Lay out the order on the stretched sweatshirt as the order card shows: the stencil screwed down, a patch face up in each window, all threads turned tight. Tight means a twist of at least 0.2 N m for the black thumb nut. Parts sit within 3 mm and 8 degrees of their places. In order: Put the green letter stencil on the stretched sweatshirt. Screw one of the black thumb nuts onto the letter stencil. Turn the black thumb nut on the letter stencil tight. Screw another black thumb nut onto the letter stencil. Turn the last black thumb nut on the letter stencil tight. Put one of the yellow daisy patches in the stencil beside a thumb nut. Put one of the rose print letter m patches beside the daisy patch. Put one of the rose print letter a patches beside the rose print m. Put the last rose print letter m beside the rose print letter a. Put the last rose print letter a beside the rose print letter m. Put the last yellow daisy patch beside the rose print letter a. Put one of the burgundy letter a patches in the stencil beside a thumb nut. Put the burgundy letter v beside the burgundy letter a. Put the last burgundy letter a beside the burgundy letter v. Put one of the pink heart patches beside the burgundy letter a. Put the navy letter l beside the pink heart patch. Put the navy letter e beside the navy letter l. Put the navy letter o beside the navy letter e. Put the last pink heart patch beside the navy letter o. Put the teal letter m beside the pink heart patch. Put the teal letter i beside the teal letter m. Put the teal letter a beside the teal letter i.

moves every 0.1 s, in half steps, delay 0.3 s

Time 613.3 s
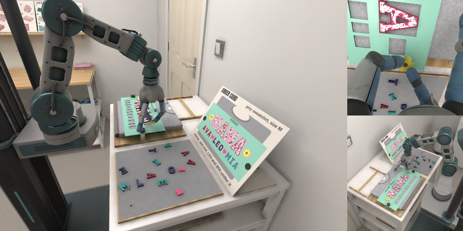C530 R478604425500600500592500462012t500485657i612500647m500516658r388500647e424505392

R499510499
hold
hold
R500500500
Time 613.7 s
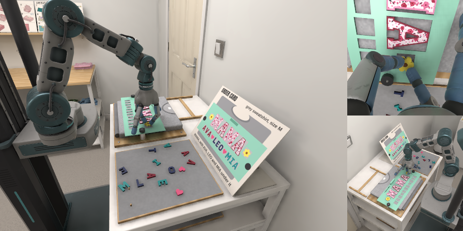C530 R474609428500600500592500461012t500485657i612500647m500516658r388500647e424505393

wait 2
R501502501500502500500
R501504501500504500500
R500504500
R500504500
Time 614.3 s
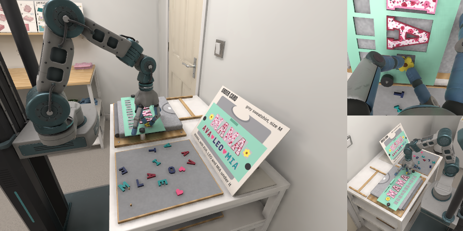C530 R474610428500600500592500461012t500485657i612500647m500516658r388500647e424505393

R500506500
R500506500
R500504500
hold
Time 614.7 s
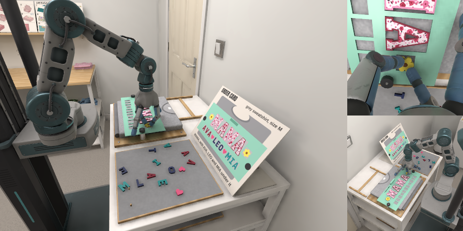C530 R474611428500600500591500459012t500485657i612500647m500516658r388500647e424506393

hold
Rt500503499m500495498
Rt500499500i505500496m500499499r495500496
Rt500496500i510500493m500504500r490500492
Rt500495500i510500492m500505500r490500492
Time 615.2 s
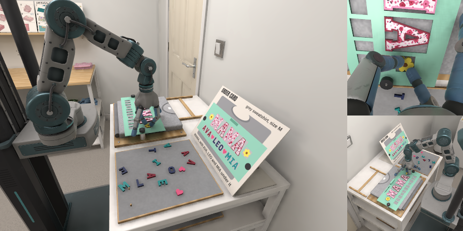C530 R474611428500600500591500459012t500485657i612500647m500516658r388500647e424506394

Rt500494500i507500494m500506500
Rt500497500m500506500r496500497
Rt500499500m500503500
Ri501500499m500501500
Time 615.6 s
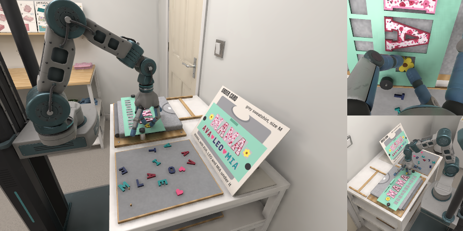C530 R474611428500600500591500459015t500483657i619500643m500516657r381500643e425506394

R500498500m500499500
hold
R500492500
R500484500
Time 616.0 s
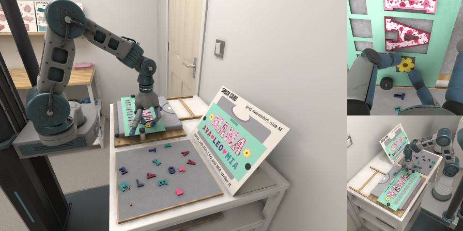C530 R474612428500600500591500459025t500479657i624500639m500522657r376500638e425506394

R504478496500498500500
R513478488500494500500
R531476475500486500500
R548470457500478500500
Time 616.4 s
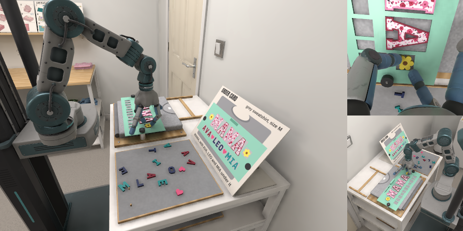C530 R474609428500600500592500460024t500479657i624500638m500521657r376500638e424505393

R565474441500474500500
R580484428499474499500
R592494420499472499500
R595498417500472500500
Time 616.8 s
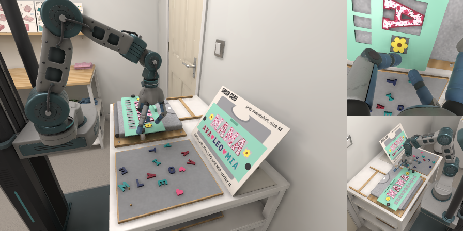C530 R481603421500600501596500471024t500479657i624500638m500521657r376500638e424505391

R592508417500472500500
R588522421499474499500
R574530433497474497500e559540485
R558534451499476499500
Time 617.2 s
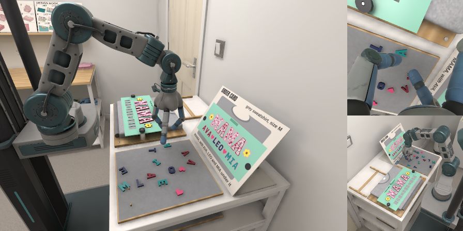C530 R498602406500600501599501489024t500479657i624500638m500521657r376500638e434508388

R537532466499484499500
R521524484499492499500
R507512496499496499500
R500504500
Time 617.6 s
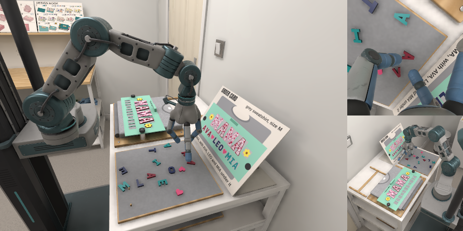C530 R513607391499600501600501508024t500479657i624500638m500521657r376500638e447516384

hold
hold
hold
R500508506
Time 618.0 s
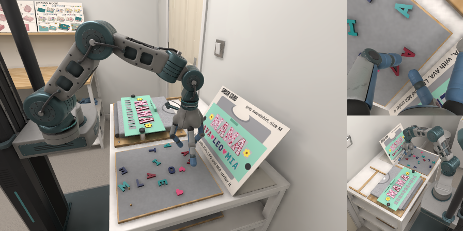C530 R516611389499600500599501513024t500479657i624500638m500521657r376500638e450518383

R499518511
R498530515
R498536513
R498534507
R500528503
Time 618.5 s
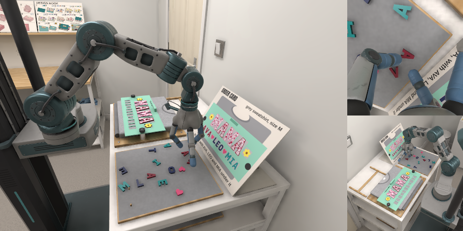C530 R516612390499600500599501512024t500479657i624500638m500521657r376500638e450518384

R500518500
R500510500
R500504500
hold
